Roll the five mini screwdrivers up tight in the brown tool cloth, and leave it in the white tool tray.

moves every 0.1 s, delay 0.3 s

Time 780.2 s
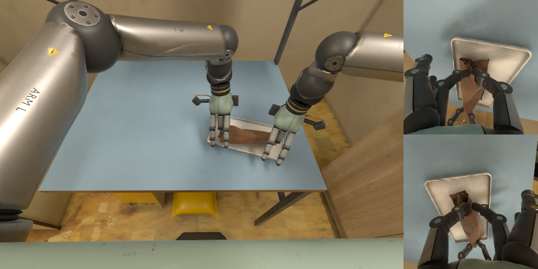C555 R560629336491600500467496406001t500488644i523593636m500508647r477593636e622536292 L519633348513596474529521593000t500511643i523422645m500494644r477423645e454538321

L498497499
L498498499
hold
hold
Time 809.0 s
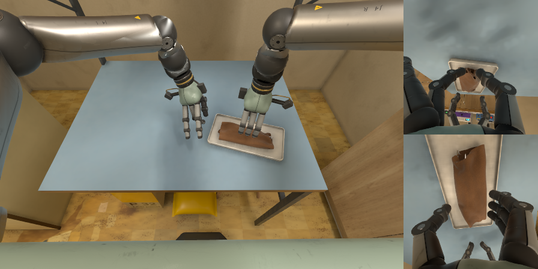C555 R541624348498600495470495405073t500452645i523542647m500542647r477541647e598527309 L501627358537591483530506595019t500519645i523397629m500483647r477398629e421539320

R498506500t500501500
R498506499t500502500i500498500m500498500r500499500
R498506499t500501500i500500499m500500499r500500499
R498506499t500502500r500501500
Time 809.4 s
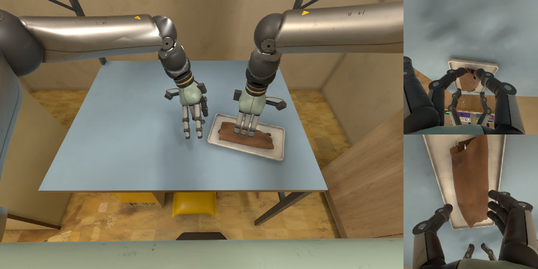C555 R538627349499600495470495405068t500456645i523541647m500541647r477540647e595529311 L502628358537591483530506595019t500519645i523397629m500483647r477398629e421539320

Ri500501500m500501500r500501500
Rt500501500
R500499499
hold
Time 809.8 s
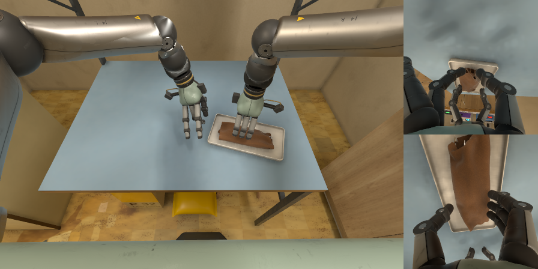C555 R537630349499600495470495405066t500457645i523540646m500540646r477540646e594530312 L501628358537591483530506595019t500519645i523397629m500483647r477398629e421539320

hold
hold
hold
R501500499
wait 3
R499500499t500498500i500501500m500501500r500502500
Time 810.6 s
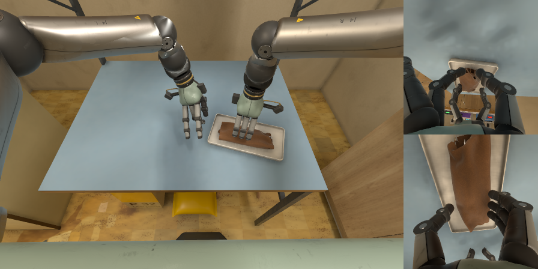C555 R537630350499600495470495405066t500457645i523541647m500541647r477541647e594531312 L501628358537591483530506595019t500519645i523397629m500483647r477398629e421539320

R499502499
R499504499
R499505498t500499500i500501500m500501500
R499505498
R500505498
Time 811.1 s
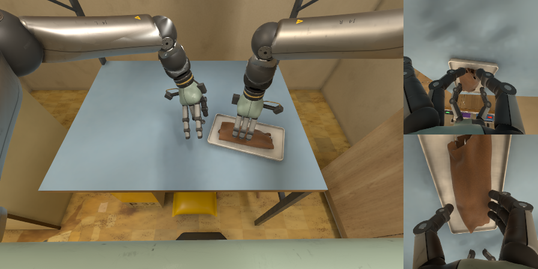C555 R537631350499600495470495405067t500456645i523541647m500541647r477542647e594531313 L501628358537591483530506595019t500519645i523397629m500483647r477398629e421539320

R500505499
R500504499
R499503499
R499503499
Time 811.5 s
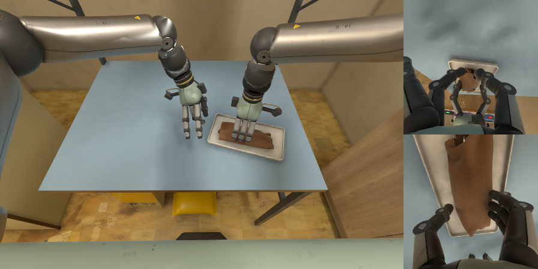C555 R537634349499600495470495405068t500456645i523542647m500542647r477542647e594533313 L501628358537591483530506595019t500519645i523397629m500483647r477398629e421539320

R500503499
R500502498
R500502498
R500503499
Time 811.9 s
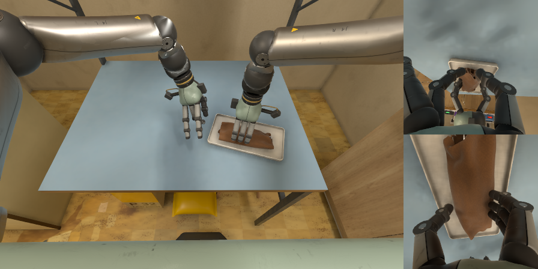C555 R537636349499600495470495405068t500456645i523542647m500542647r477542647e593534313 L501628358537591483530506595019t500519645i523397629m500483647r477398629e421539320

R500503499
R499502499
R499502499
hold
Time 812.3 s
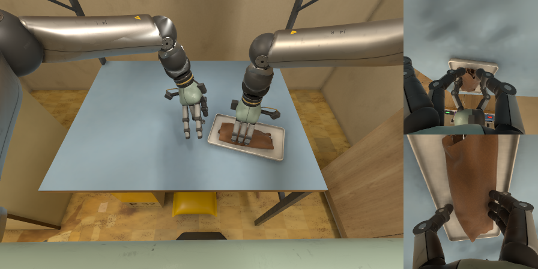C555 R537637349499600495470495405068t500456645i523542647m500542647r477542647e593535314 L501628358537591483530506595019t500519645i523397629m500483647r477398629e421539320

hold
R500500499
Rt500504500i500496500m500496500r500496500
R500500500t500505500i500495500m500495500r500495500
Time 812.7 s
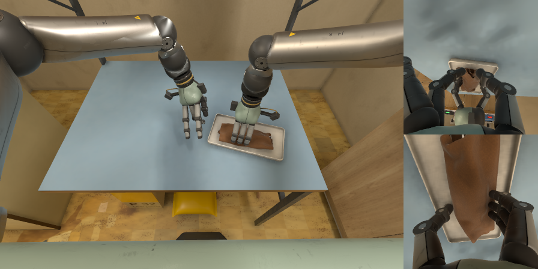C555 R537638349499600495470495405068t500456645i523542647m500542647r477543646e593535314 L501628358537591483530506595019t500519645i523397629m500483647r477398629e421539320

hold
Rt500505500i500496500m500496500r500495500
Rt500503500i500498500m500499500r500499500
Rt500503500m500498500r500499500
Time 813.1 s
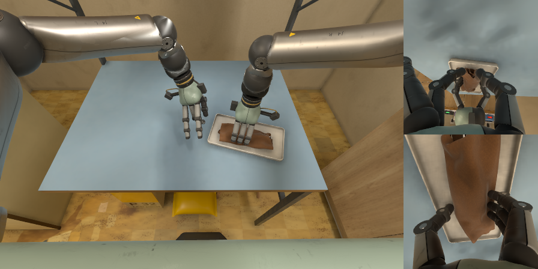C555 R537638350499600495470495405063t500458645i523539647m500539647r477540646e593535314 L501628358537591483530506595019t500519645i523397629m500483647r477398629e421539320

Rt500503500i500498500r500499500
hold
R500500500
Rm500498500r500498500
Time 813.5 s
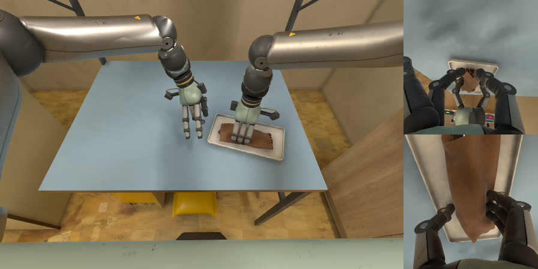C555 R537638350499600495470495405060t500460645i523538647m500537647r477538646e593535314 L501628358537591483530506595019t500519645i523397629m500483647r477398629e421539320

R501500500t500503500i500498500
hold
Ri500498500m500498500r500498500
R500500499t500503500i500498500
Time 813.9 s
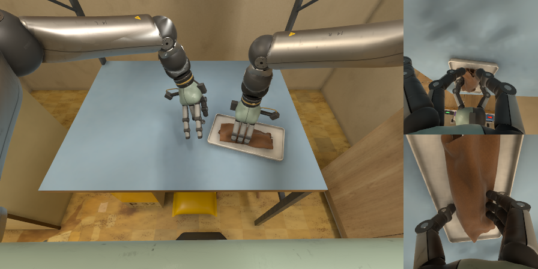C555 R537638350499600495470495405058t500461645i523537647m500537647r477537647e593535314 L501628358537591483530506595019t500519645i523397629m500483647r477398629e421539320

hold
hold
Rt500502500m500498500
hold
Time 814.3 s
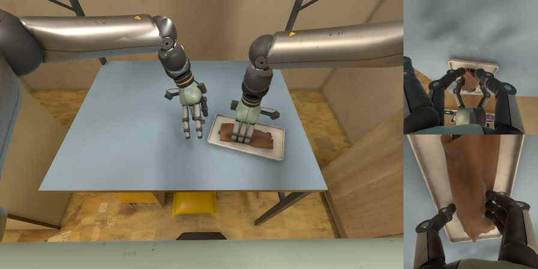C555 R537638350499600495470495405056t500462645i523536647m500536647r477536647e593535314 L502628358537591483530506595019t500519645i523397629m500483647r477398629e421539320

hold
Ri500498500r500498500
Rt500503499
R500500499m500498499
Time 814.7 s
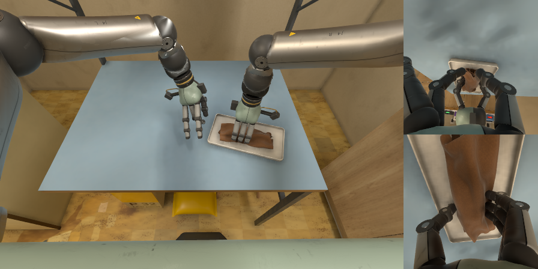C555 R537638350499600495470495405054t500463645i523535647m500535647r477536647e593535314 L501628358537591483530506595019t500519645i523397629m500483647r477398629e421539320

Ri500498500r500498500
R500499500
Rm500498500
hold
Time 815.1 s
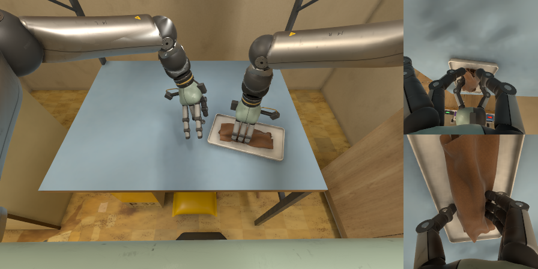C555 R537638350499600495470495405053t500464645i523535647m500535647r477535647e593535314 L501628358537591483530506595019t500519645i523397629m500483647r477398629e421539320

hold
hold
hold
Rt500503500
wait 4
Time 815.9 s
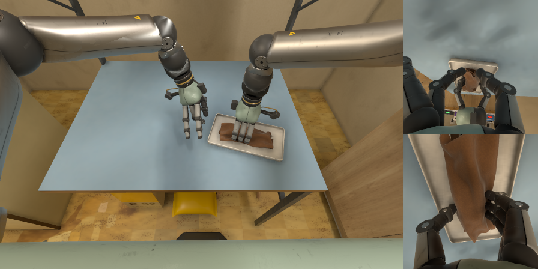C555 R537638350499600495470495405053t500464645i523534647m500534646r477534647e593535314 L501628358537591483530506595019t500519645i523397629m500483647r477398629e421539320

Ri500497500
hold
hold
R500498499i500498499r500498500
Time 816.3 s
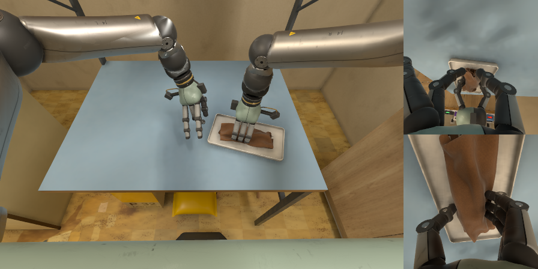C555 R537638350499600495470495405053t500464645i523535647m500534647r477534647e593535314 L501628358537591483530506595019t500519645i523397629m500483647r477398629e421539320

R500497499
R500497499m500498500
R499497499i500498500m500498500
R499496499m500498500
R499495499m500498500
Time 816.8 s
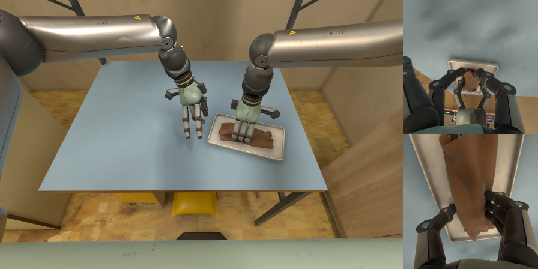C555 R538638350499600495470495405052t500464645i523533647m500534647r477534647e593535314 L501628358537591483530506595019t500519645i523397629m500483647r477398629e421539320

R500495499t500503500i500498500m500498500r500499500
R500495499m500498500r500498500
R500495499t500503500i500498500m500498500
Ri500498500m500498500r500498500
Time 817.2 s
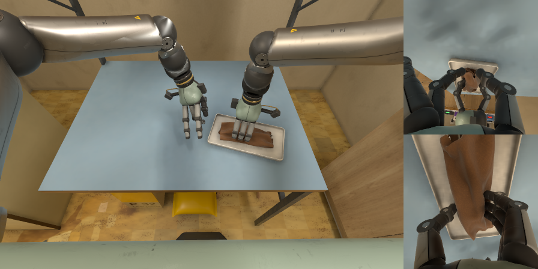C555 R537636350499600495470495405049t500466645i523532647m500533647r477533647e593534314 L501628358537591483530506595019t500519645i523397629m500483647r477398629e421539320

R500498499t500502500i500498500m500498500r500498500
Rt500502500i500498500m500498500r500498500
Ri500498500m500498500r500498500
hold
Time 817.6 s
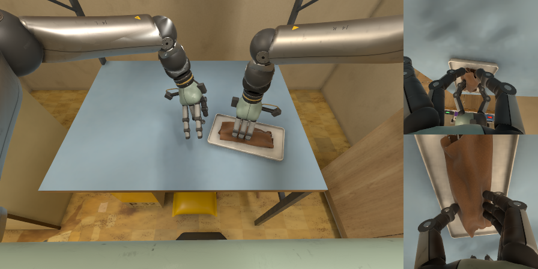C555 R537635350499600495470495405045t500468645i523530647m500530647r477531647e593534313 L501628358537591483530506595019t500519645i523397629m500483647r477398629e421539320

Rt500501500m500498500
Rt500499500i500501500m500501500r500501500
Rt500494500i500506500m500506500r500506500
Rt500490500i500510500m500511500r500509500
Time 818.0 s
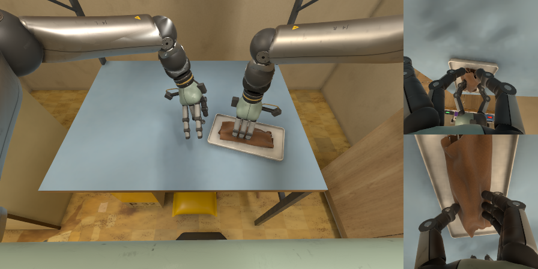C555 R538635350499600495470495405042t500470645i523529647m500529647r477529647e593534313 L501628358537591483530506595019t500519645i523397629m500483647r477398629e421539320

Rt500490500i500510500m500510500r500509500
hold
hold
hold
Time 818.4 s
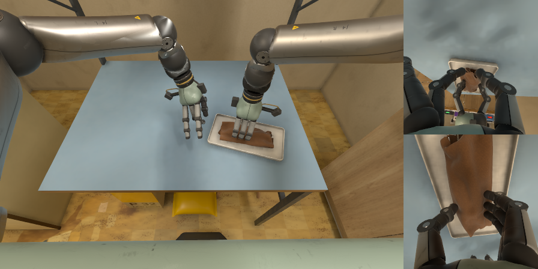C555 R538635350499600495470495405053t500464645i523535647m500535647r477535647e593534313 L501628358537591483530506595019t500519645i523397629m500483647r477398629e421539320

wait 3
R499500498501500500500
R499502498
R500502498501500500500
R500502498501500500500
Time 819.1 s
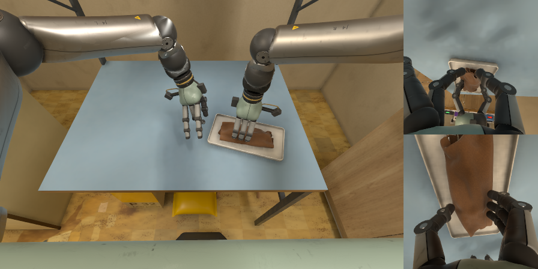C555 R537635350499600495470495405062t500459645i523539647m500539647r477539647e593534313 L501628358537591483530506595019t500519645i523397629m500483647r477398629e421539320

R500503498
R500503498501500500500
R499503498
R499502498
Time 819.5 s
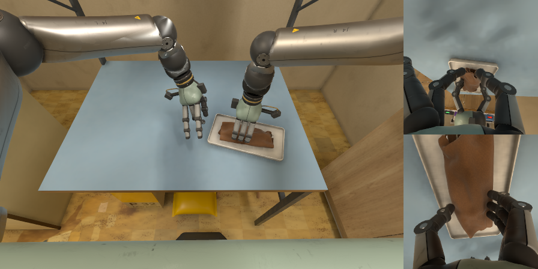C555 R537636350499600497470496405062t500459645i523539647m500539647r477539647e594534313 L501628358537591483530506595019t500519645i523397629m500483647r477398629e421539320

R500499499
hold
hold
hold
